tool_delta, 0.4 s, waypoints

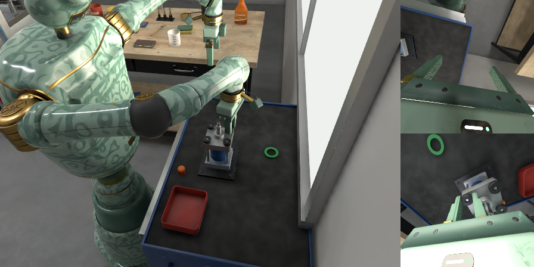R 62 652 674, 0 100 0, -43 0 -90, 25. L 20 572 989, 0 100 0, 22 0 98, 110. Base. Camera 795, -4 71 70, 100 5 0

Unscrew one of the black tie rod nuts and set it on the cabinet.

R500500501499499501515 L500500500 B500500500
